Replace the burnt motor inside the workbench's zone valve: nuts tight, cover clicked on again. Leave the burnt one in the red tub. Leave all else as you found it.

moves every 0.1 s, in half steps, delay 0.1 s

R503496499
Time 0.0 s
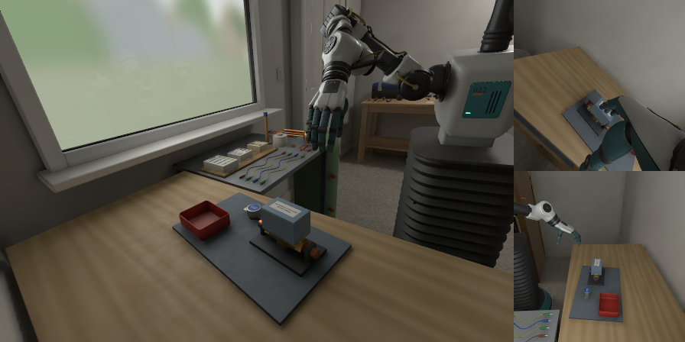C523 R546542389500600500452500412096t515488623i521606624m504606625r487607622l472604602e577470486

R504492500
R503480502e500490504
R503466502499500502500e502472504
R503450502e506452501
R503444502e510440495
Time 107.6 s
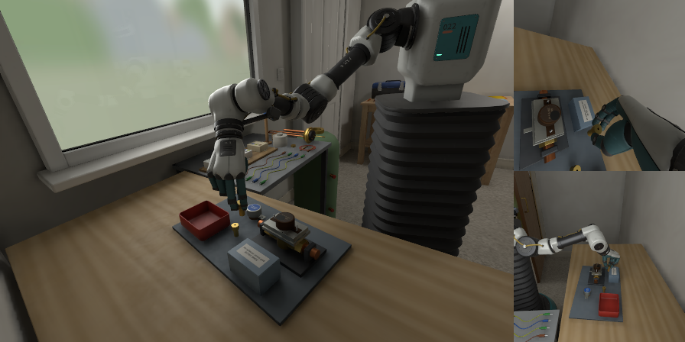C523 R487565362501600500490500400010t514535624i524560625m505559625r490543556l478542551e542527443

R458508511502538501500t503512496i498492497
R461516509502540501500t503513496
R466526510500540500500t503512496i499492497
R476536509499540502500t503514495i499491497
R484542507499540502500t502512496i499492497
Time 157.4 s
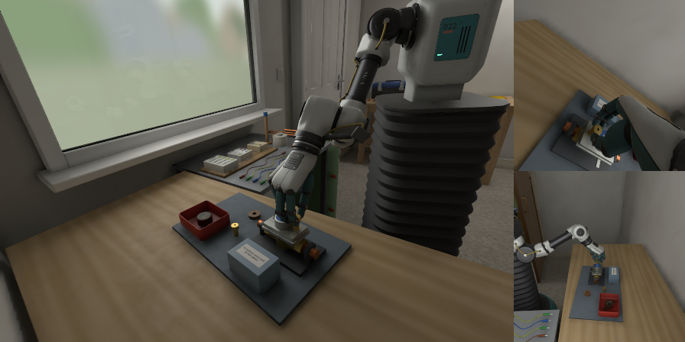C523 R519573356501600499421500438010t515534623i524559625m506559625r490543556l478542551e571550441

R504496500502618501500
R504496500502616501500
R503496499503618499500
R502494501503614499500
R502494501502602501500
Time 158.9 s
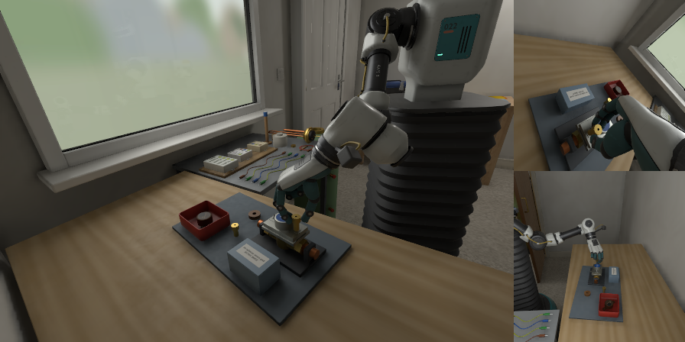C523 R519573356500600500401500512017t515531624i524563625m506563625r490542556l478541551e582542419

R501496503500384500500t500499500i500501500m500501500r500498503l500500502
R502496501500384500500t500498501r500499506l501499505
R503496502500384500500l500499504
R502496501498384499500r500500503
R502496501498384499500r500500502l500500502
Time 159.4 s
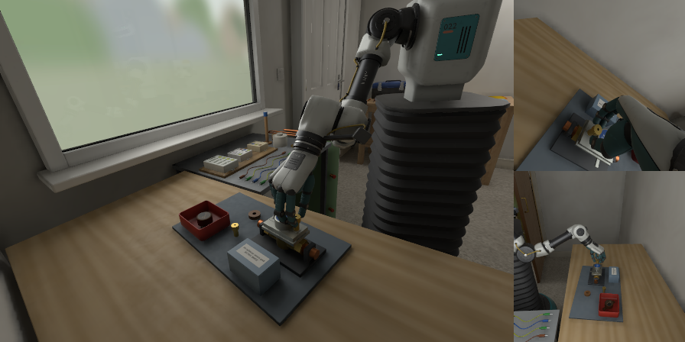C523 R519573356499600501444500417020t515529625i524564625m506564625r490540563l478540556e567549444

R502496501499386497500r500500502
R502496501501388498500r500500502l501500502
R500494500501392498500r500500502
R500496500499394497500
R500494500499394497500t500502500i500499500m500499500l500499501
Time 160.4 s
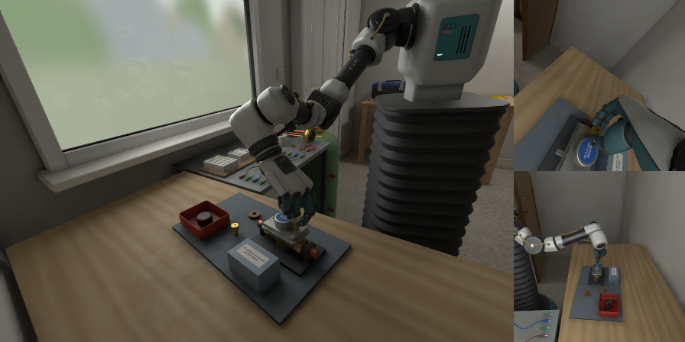C523 R519572356500600500567500426013t514532625i524560626m506560626r490540566l478539559e550531433

Rt502511497i499497499m500496498r500500499l501500499
R501498503t502519494i498494497m499493495r500500497l501500497
Rt503523492i498491497m499490495
R502496501500510500500r500500497l501500497
R502496501500544500500t502520493i499491497r500500497l501501498
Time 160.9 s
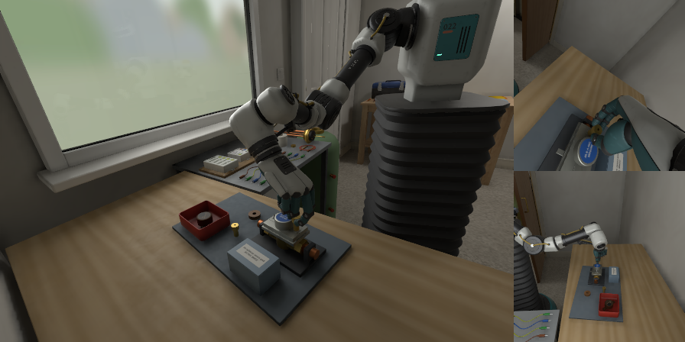C523 R518573356500600500566500425009t515535624i523559625m506559625r490540563l479539557e550531433

R503496502500580500500t502516495i499493497m500492497l501501498
R503496502499602502500t501515495m500493497r500500497l500500498
R504496500499606502500t501518494i498492497m500491496l500500498
R504496500500610500500t501519493i498490497m500490495r500501497l500500498
R504496500500612500500l500501498
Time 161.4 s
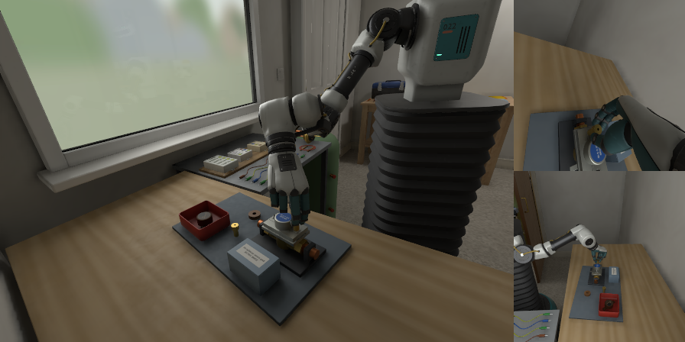C523 R519573356500600500491500400009t515535624i524559625m506559625r490540559l479540553e557544448

R504496500500616500500t502520493r500501498
R503496499499618502500r500501498l500501499
R503496499500620500500
R503496499502618501500
R503496499502616501500r499502499l500501499
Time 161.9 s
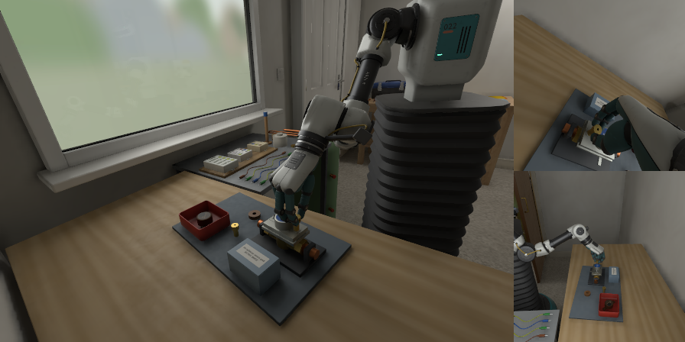C523 R519573356501600499411500454009t515535625i524559625m506559625r490542556l478541551e576550435

R503496499502618501500
R503496499503620499500
R503496499503616499500
R502496501502608501500
R502496501500598500500
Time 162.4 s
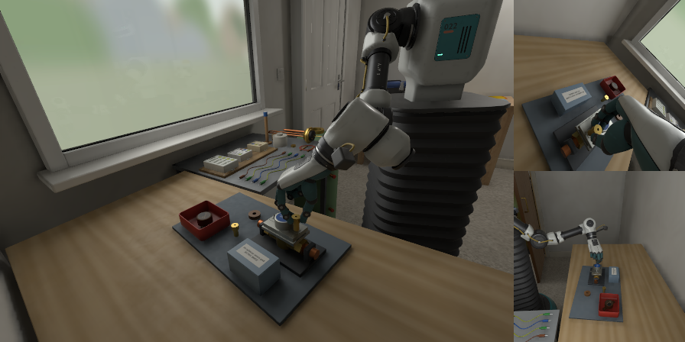C523 R519573356499600499413500549009t514535625i524558625m506559625r490543556l478542550e581537413

R502496501501584498500t502515495i498494498m499493497
R502496501501552498500t501505498i499498499m500497499
R503496502501514498500t500499500i500501500m500501500
R502496504501468498500t500497500i501503500m501503500
R503496502501434498500t500496500i500505500m500505500
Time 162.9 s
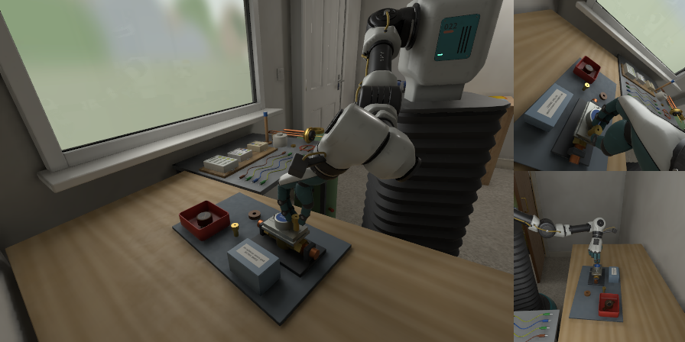C523 R519573356500600500431500573013t514532625i524560625m506561626r490543556l478542550e579528406

R505498503500412500500t501495500i500505500m500505500r500498504l500498504
R505496503500398500500t501497500i500503500r500499504l500499503
R502496504500388500500i500501500m500501500r500498507l501498505
R501496503500384500500r500500504l501499502
R501496503499384502500t500501500m500499500r500500503l500500502
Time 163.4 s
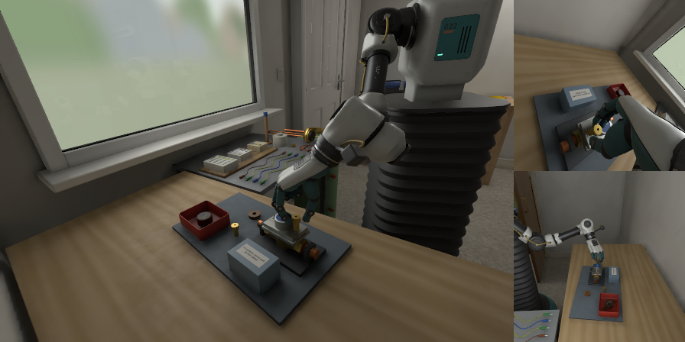C523 R519573356501600500400501495022t515528625i524565625m506566626r490541562l479540555e581547425

R503496502499384502500r500500502l500500502
R502496501500384500500r500500502
R502496501500384500500r500500502
R502496501500382500500l500500502
R502496501499384497500r500499501
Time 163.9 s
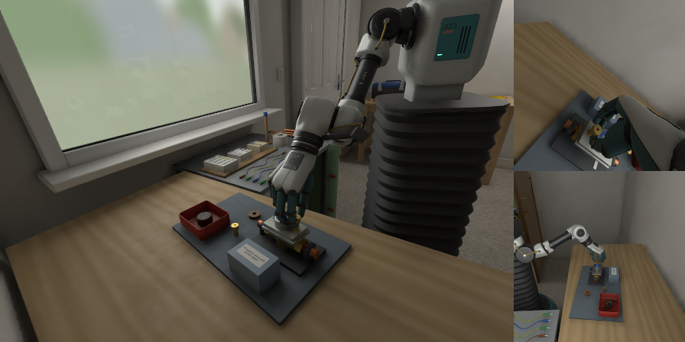C523 R519573356499600501451500413021t515529625i524565625m506565625r490541565l478539558e566549445

R502494501499386497500r500499501l501500501
R500494500499390497500l501500501
R500494500499394497500
R500496500499394497500
R502494501499402497500t500506500i500495500m500495500
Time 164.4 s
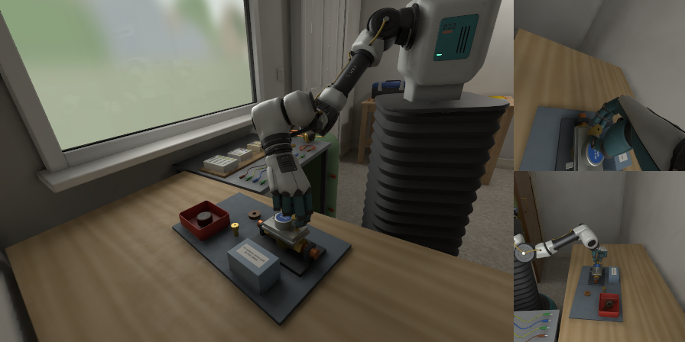C523 R519573356499600500533501406021t515529625i524565625m506565625r490540566l479539560e553539445

R503494499498432499500
R504494500500470500500t500506500i500495500m500494500
Rt500500499i499494500m500494500
Rt500503499i499499500m500499500
R502496504500500500500t501510497i499497499m500496498r500500499l500500499
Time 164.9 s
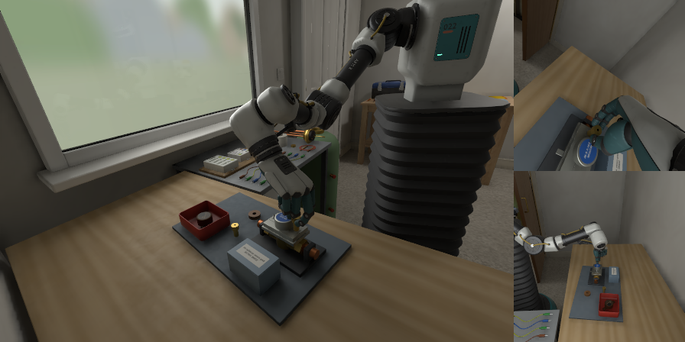C523 R519573356500600500567500425012t515532625i524559626m506559626r490540566l479539560e550531433

Rt502519494i499494497m499493495r500500497l500500497
Rt503523492i498491496m499490495
R502496501500522500500t502521493r500500497l501500497
R503496502500562500500i498491497r500500497l501501498
R503496502499592502500t502518494i499491497m500491496l501501498
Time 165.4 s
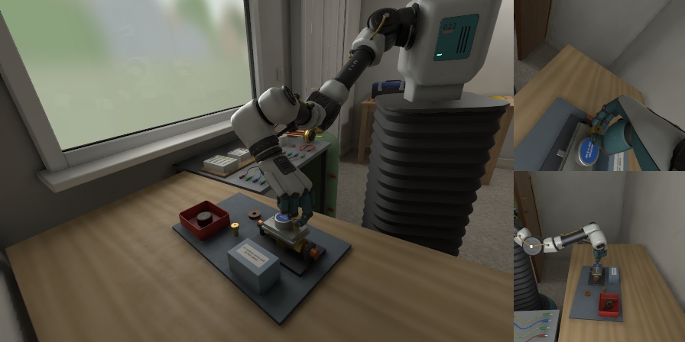C523 R518573356500600501553500415009t515535624i523560625m506559625r490540562l479540556e550534438

R504496500499604502500t501514495i499492497m500493496r500500497l500500498
R504496500500606500500t501516494m500491496l500500498
R504496500500612500500t502518493i498491497m500490495r500501497l500500498
R503496499500614500500t502519493l500501498
R503496499499618502500i498490497r500501498l500501498
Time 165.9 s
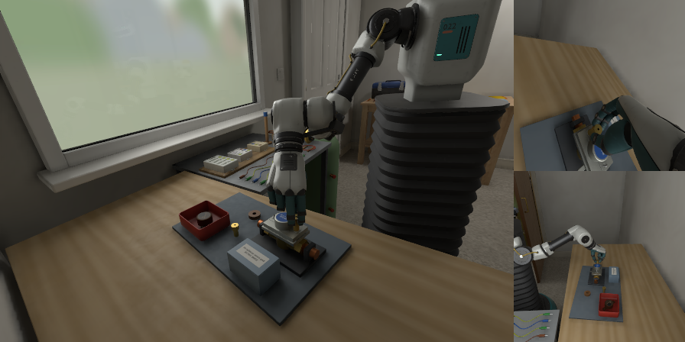C523 R519573356500600500473500404009t515535624i524560625m506559625r490540558l479540553e558545448

R503496499499618502500r500501498
R503496499500618500500
R503496499502618501500
R503496499502618501500r499502499
R503496499502618501500
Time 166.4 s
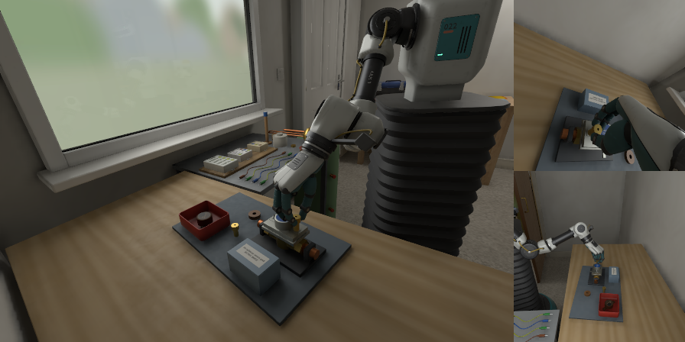C523 R519573356500600499404500471009t515535624i524559625m506559625r490542556l478541551e578550434

R500496500503618499500
R500494500503614499500t502516494i498492497m500491496
R502494501502604501500t502518494i498491497
R502494501499594502500t502520493m499490496
R502494501500572500500t501511497i499495499m499494498
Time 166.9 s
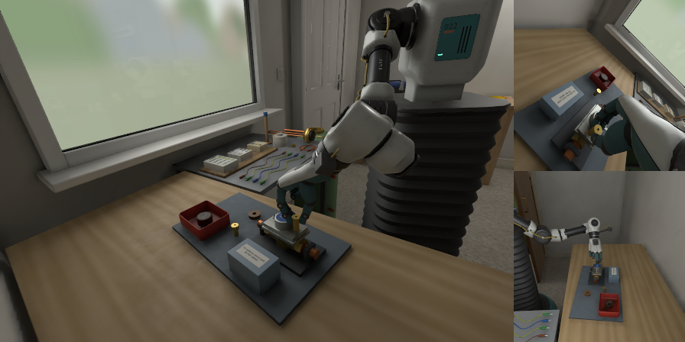C523 R519573356500600500426500567009t515535624i524559625m506559625r490543556l478541551e580531408

R502494504500540500500t500501500i500499500m500499500
R502496504500496500500t500498500i500502500m501502500
R503496502500452500500t501496499i500504499m500504499
R503496502500422500500t501496499i500505499m500505499
R503496502500406500500t500497500i500504500
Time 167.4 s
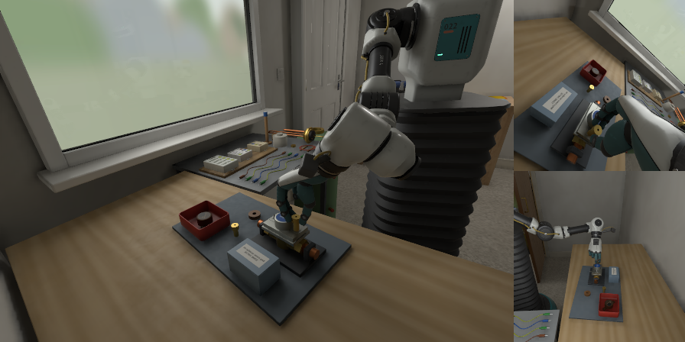C523 R519573356500600500423500564016t515531624i524562625m506562625r490543556l478541551e579530407

R503498502500394500500r500499502l500499502
R502498504500386500500r500498506l501498505
R502498504500384500500r500499504l500499504
R501496503499386502500r501497504
R502496501499384502500r501498504l500500502
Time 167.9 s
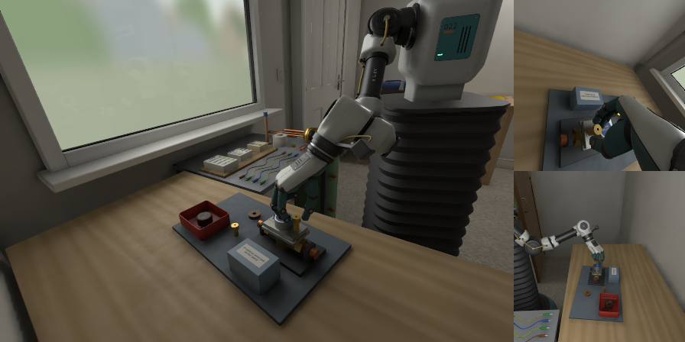C523 R519573356500600500403500477021t515529624i524565625m506565625r490541560l478540555e580548427

R502496501500382500500i499500500
R502496501500384500500r500501504l501499504
R502496501499384497500
R503496502499384497500
R502494501499386497500
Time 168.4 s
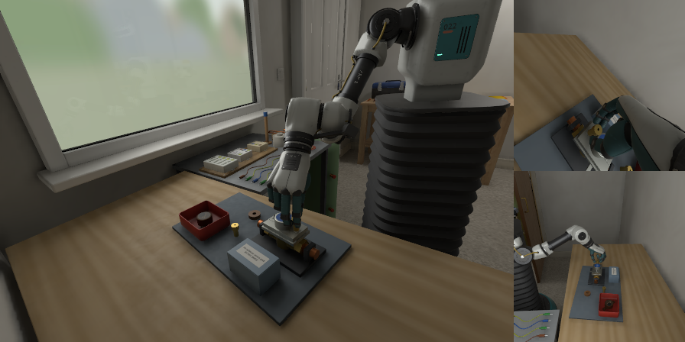C523 R519573356499600501467500406021t515529624i523565625m506565625r491540566l479539559e564548446

R500494500498392499500
R500494500499394497500
R500496500501394498500
R502494501501412498500t500505500i500496500m500496500
R504494500498450499500
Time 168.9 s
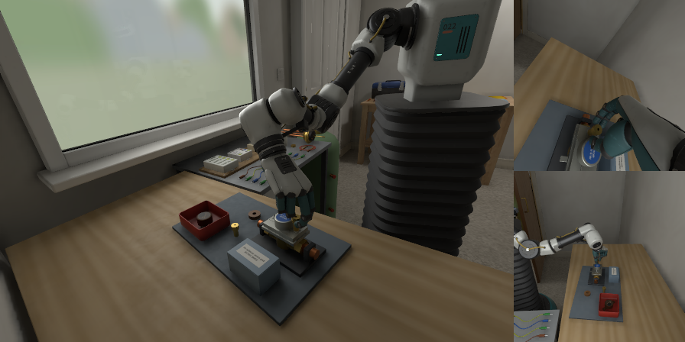C523 R518573356500600500560501420019t515530625i523564625m506564625r490540566l479539560e550532435

R503496502498482499500t500505500i500495500m500496500
R502496504t500501500i500495500m500496501
Ri500495500m500496500
Rt501504499i500498500m500499500
Rt502512496i499496498m500497497r500500498l500500498
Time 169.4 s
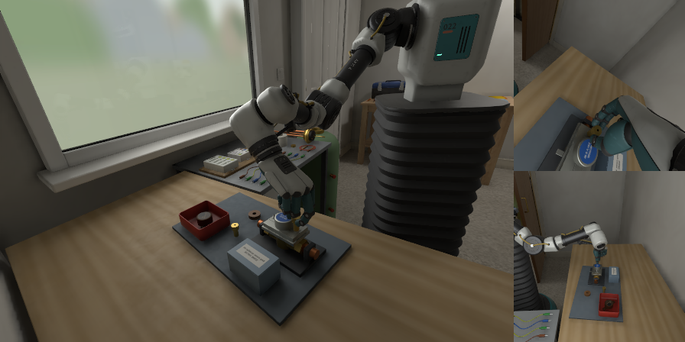C523 R519573356500600499567499425013t514532625i524559626m506560626r490540566l479539560e550531433

R501498503502504501500t502517495i499494498m500495497r500500497l501500497
R501496503502536501500i499494497
R503496502500576500500i499493497m499493497r500500497l501501497
R503496502499600502500t502515495i498492497r500500497
R504496500499604502500t502516494m499492497l500500498
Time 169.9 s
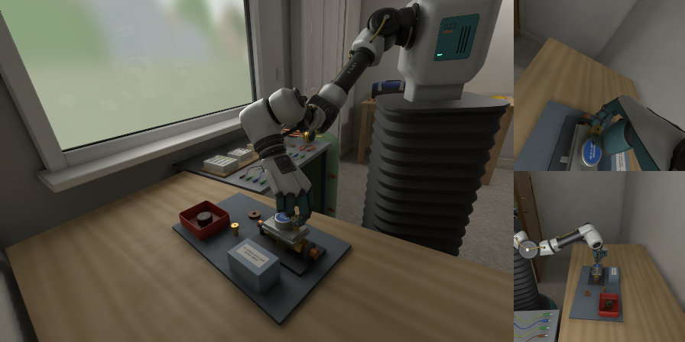C523 R519573357500600501530501405009t515535624i524559625m506560625r491540562l479540555e552538444

R504496500500608500500t502518494i498490497r499500497l500500498
R506496499498614499500t502518493i498489496m500491496l500500498
R503496499497618501500r500501497l500501498
R503496499499618502500l500501498
R503496499502618501500
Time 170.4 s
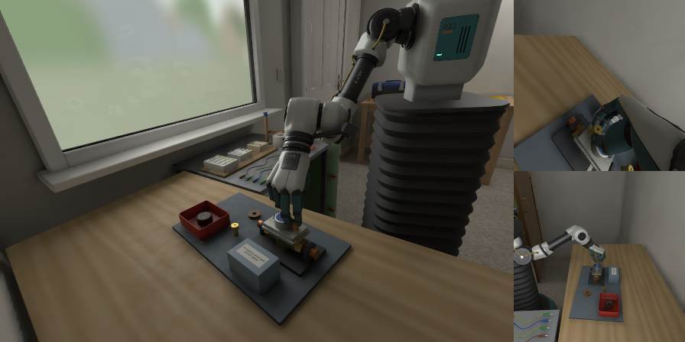C523 R519573356500600499447499415009t515535624i524559625m506559625r490541558l479540553e564548446

R503496499503618499500r499501498l500501499
R503496499502618501500
R503496499502618501500
R502496501502618501500t503519493r500502499
R502496501500618500500
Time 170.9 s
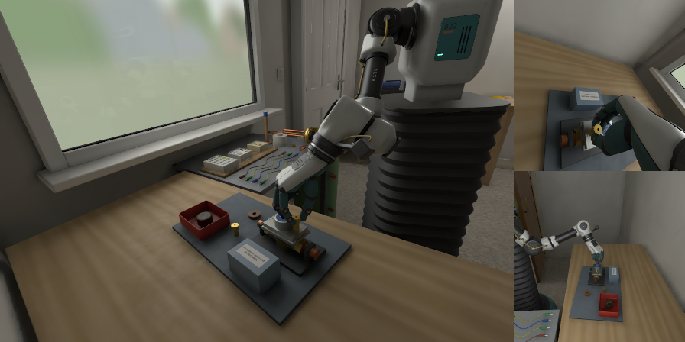C523 R519573356500600499400500509009t515535624i524558625m506559624r490542556l478541551e582545423

R502494501500610500500
R502494501502600501500
R502494501502588501500t502516494i498492497m500493497
R502494501500560500500t501507498i499497499m500497499
Rt500499500i500501500m500501500
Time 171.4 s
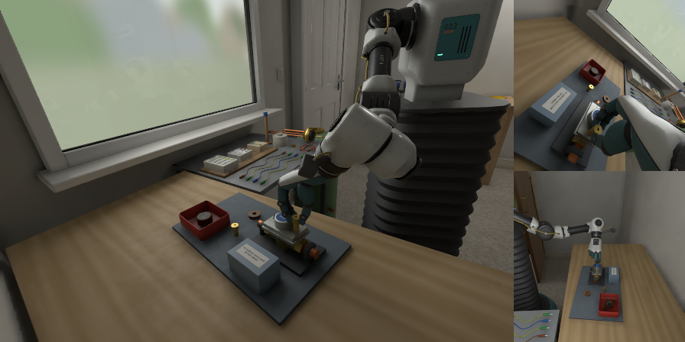C523 R519573356499600500434499575009t515535624i524559625m506559625r490543556l478541551e579529407

R502496504500476500500t500497500i500503500m500502500
R502496504500438500500t500496500i500504500m500504500
R505498503500414500500
R503496502500398500500m500502500
R502498504500390500500i500501500r500498503l500499502
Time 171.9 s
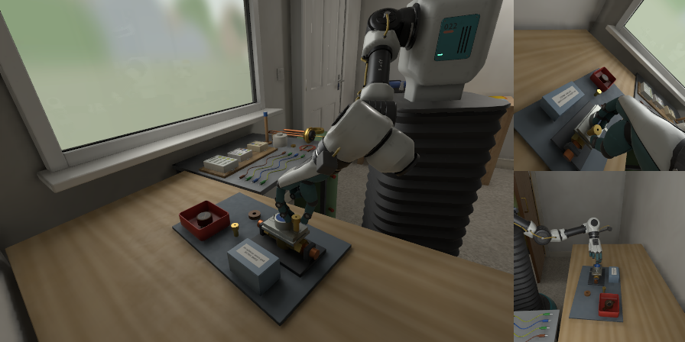C523 R519573356500600500411500546018t514530624i524563625m506564625r490543556l478541551e581536412

R501498503500384500500t501499500r500499503l501497503
R501496503500384500500i499501500m500501500r500498506l501498505
R502496501499384502500r500500504
R503496502499384502500r500500502l500499503
R503496502500384500500r500500502l500500502
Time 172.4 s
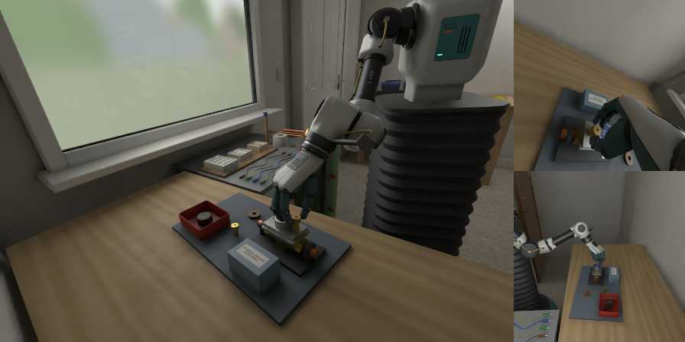C523 R519573356500600500413500451020t515529624i523564625m506565625r490541562l479539556e578550433

R502496501501384498500r500500502l500500502
R502496501499384497500r500500502
R502496501499386497500r500500502l500500502
R502496501499390497500
R500494500499394497500r500499501
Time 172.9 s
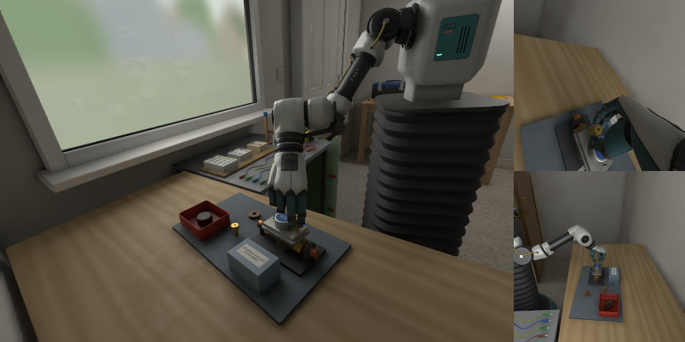C523 R519573356499600501493501400020t515529624i523564625m506565625r490541565l478539559e558545448

R500494500499394497500r500499501
R500496500499398497500t500503500i500497500m500497500
R503494499498426499500t500504500i500496500m500496500
R504494500498464499500t500504500i500495500m500496500
Rt500501500i500495500m500496500
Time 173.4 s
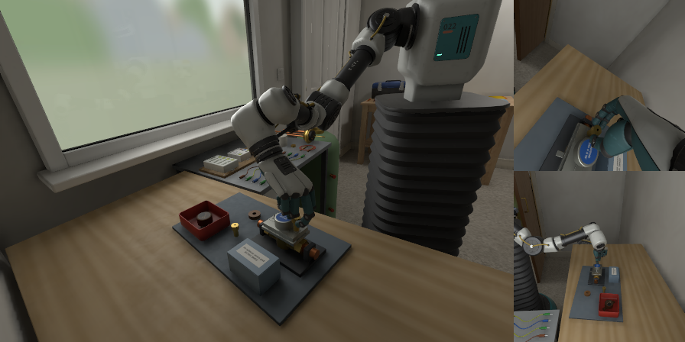C523 R519573356500600500565500424015t515531624i523561625m506562625r490540566l478539560e550532434

Rt500499500i500495500m500496500
Ri500500499m500496500
Rt501507499i499497499m500498499l501500499
Rt501515496i499494498m500495497r500500497l501500497
R501498503502514501500t501515496i499493498m500495497
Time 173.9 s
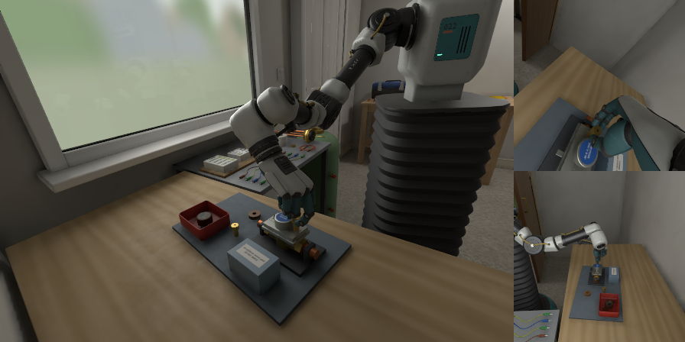C523 R519573356500600500566500425011t515533624i524559625m506559625r490540565l479539559e550531433

R501498503502552501500i499492497m500493497r500500497l501500497
R503496502499586502500t501514496r500500497l501501497
R503496502499604502500t501515495i498491497m499492497
R503496502500608500500t502518494i498490497m499491496r500500497l500500498
R503496502500612500500t503518493i498489496m499490495r500500497l500500498
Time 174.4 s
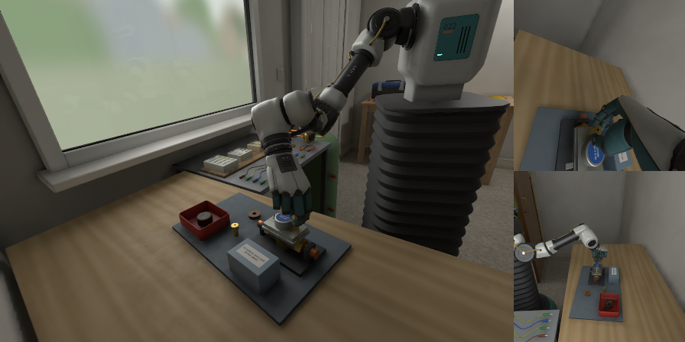C523 R519573356500600501506501400009t515534624i524558625m506559625r490540560l479539555e555542447

R504496500499614502500l500500498
R504496500499616502500i497489496r500501498l500501498
R503496499499618502500
R502496501500618500500
R502496501502616501500m500491497r499501499l500501499
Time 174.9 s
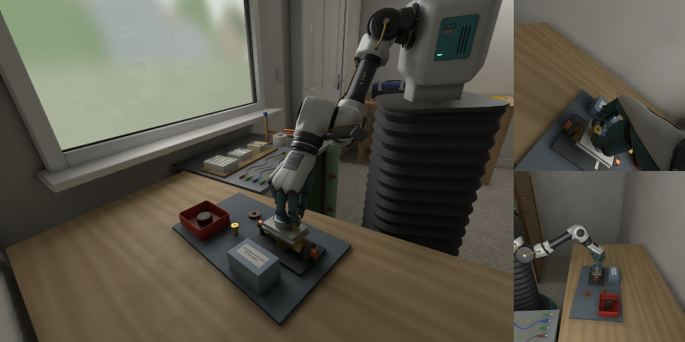C523 R519573356500600499426500433009t515534624i524558625m505558624r490541558l479540552e570550442

R502496501502618501500
R502496501502618501500
R503496502502618501500m500492496r500501499l500501499
R503496502502616501500
R503496502502606501500
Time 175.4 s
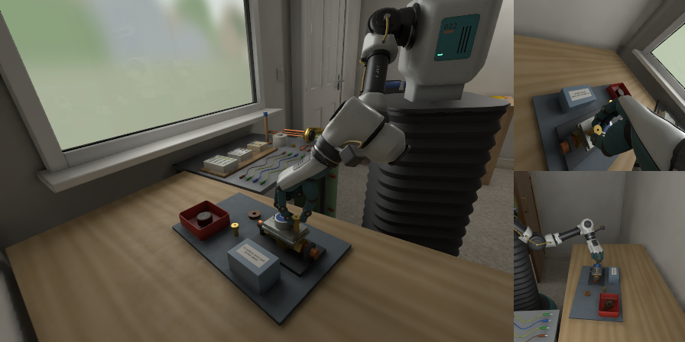C523 R519573356500600500404500527009t515534624i524558625m506558625r490542556l478542551e582544421

R502496501500594500500
R502496501500578500500t501512496i498493497m500495497
R503496502500546500500t500503499i500498499m500499499
R503496502500506500500t500498500i500502500m500501500
R503496502500460500500t501497500i500504500m500503500
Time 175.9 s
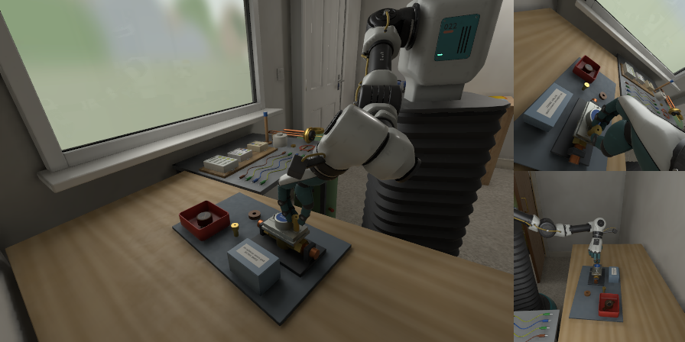C523 R519573356500600500438500579011t515533624i524558625m506559625r490542556l478542551e578525404

R503496502500428500500t501496500i500504500m500504500
R503496502500408500500i500503500
R503496502498396499500t500499500
R502498504499388502500i500502500m500501500r500498503l500499501
R501498503499382502500r500498506l501498505
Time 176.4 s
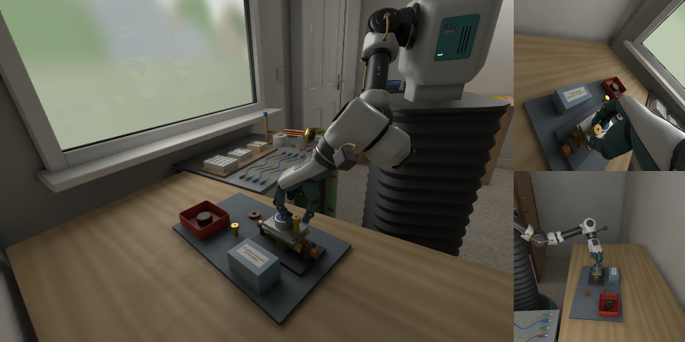C523 R519573356501600500402501521019t515529624i524563625m506564625r490542556l478542551e582541417

R501496503500384500500t500499500r500500505l500498504
R501494503500382500500m501501500r500500503l501499506
R502496501500384500500r500500502
R502496501500384500500r500500502l501499504
R502496501498386499500r500500502l500500502
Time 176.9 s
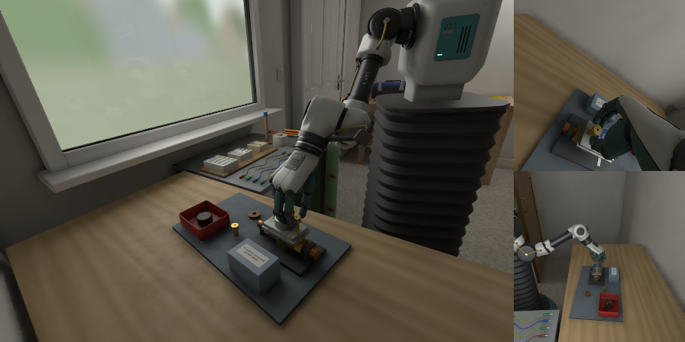C523 R519573356499600501430500428021t515529624i524564625m506565625r490541563l479540558e573550439

R501496503498386499500r500500502l500500501
R501496503499386497500r500500502
R502496501501390498500
R500494500499392497500
R500494500499394497500
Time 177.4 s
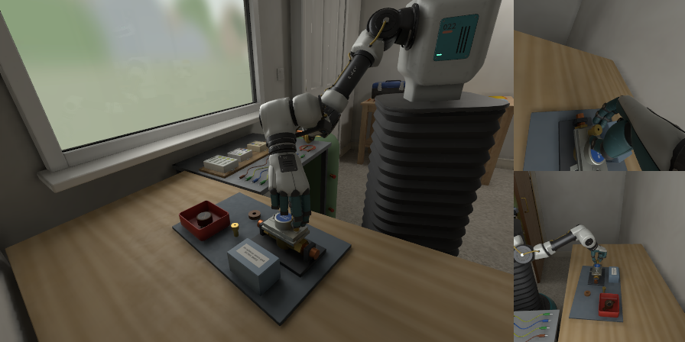C523 R519573356499600501528501404021t515529624i524564625m507565625r490541565l479539559e552539444

R500494500499406497500t500504500i499495500m500496500
R504494500500440500500
R504496500500474500500i500495500m500495500
R502496504t500499500i500499500m500499500
Rt500506499i499496499m499498499r500500499l500500499
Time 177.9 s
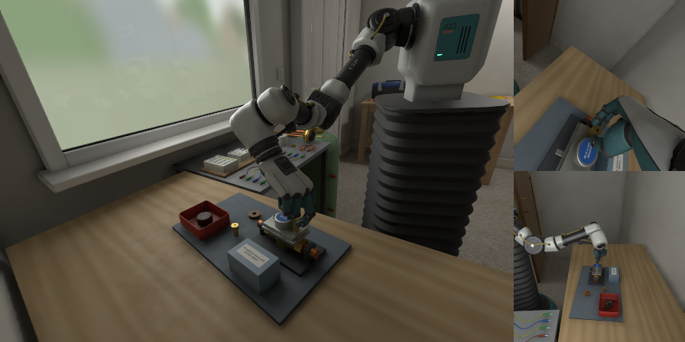C523 R519573356500600500567500426014t515531624i524560626m507560625r490541565l479539559e550531433

Rt501512497i499494498m499496498r500500497l500500497
Rt501513496i499493497m500495497l501500497
R502496501500502500500t501512496i499492497m500493497r500500497
R502496501500530500500t501511497m500494498r500500497l501501498
R503496502499568502500t501510497l501500498
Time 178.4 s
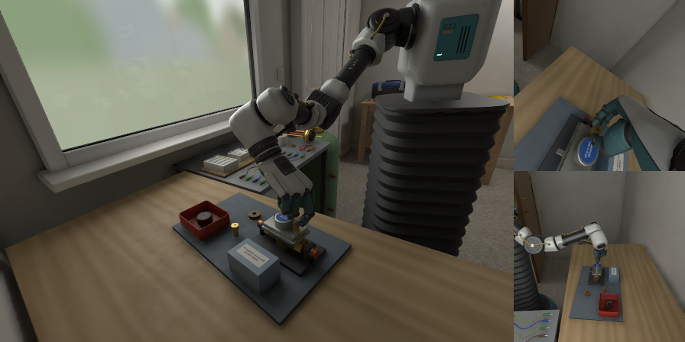C523 R518573356500600500566500425010t515534624i524559625m506559624r490541562l479539556e550531433

R505496503499594502500i498493498m500496499r500500497l500500498
R503496502499602502500t501512496m500495498l500500498
R504496500500606500500m500494497r500501497l500500498
R504496500500610500500
R503496499498614499500t503512496i498492497l500501498
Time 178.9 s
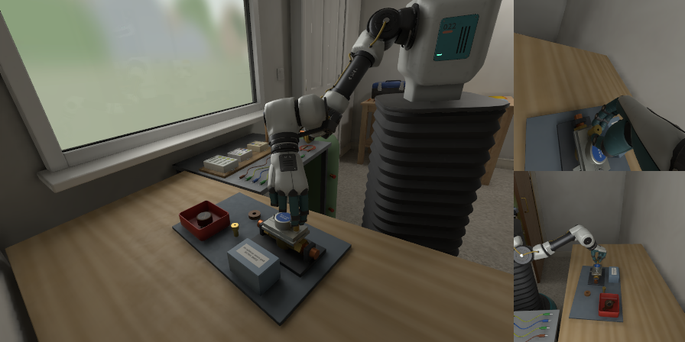C523 R519573356500600501490501400010t513534623i524559625m507560625r490541558l479540553e556543447

R503496499500618500500t505512497r499501499
R502496501500620500500
R502496501502620501500
R502496501502624501500t507513496i499494498r500501499l500501499
R503496499502622501500
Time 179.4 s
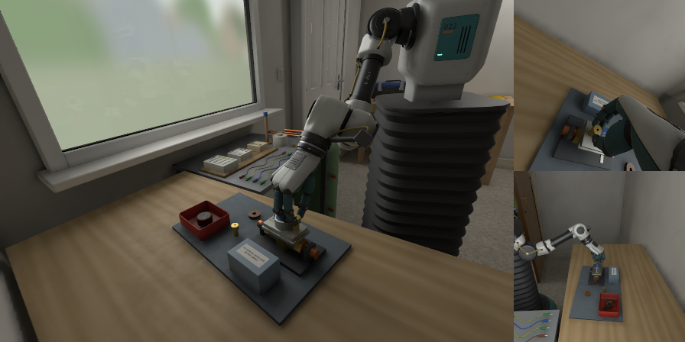C523 R519573356501600499411500455010t512534624i523558625m507560625r490542557l478541551e575550437

R502496501502620501500
R501496503502620501500t508512496m499492497
R502496504502612501500t508509497i499496499m499493498
R502496504502574501500t504504499i499499500m500497499
R503496507502528501500t498499500i500502500m500500499
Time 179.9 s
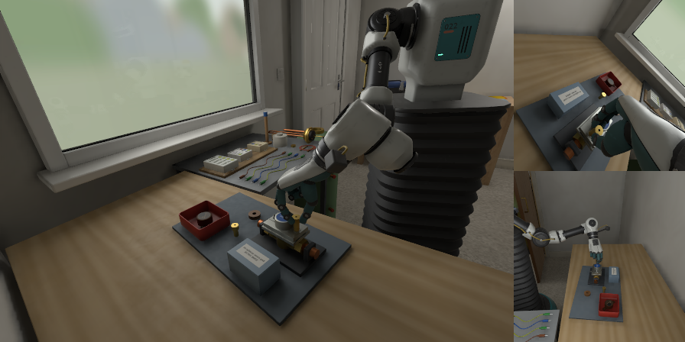C523 R519573355500600499413500550008t515535623i524555624m506562626r490543556l478542550e581538414

R505496508500466500500t496496500i501506500m500502499
R505498508500418500500t498497500i500505500m500502499
R504498505500390500500i500503500m500502500
R502496501500384500500m500500501
R500496500500384500500m500499500
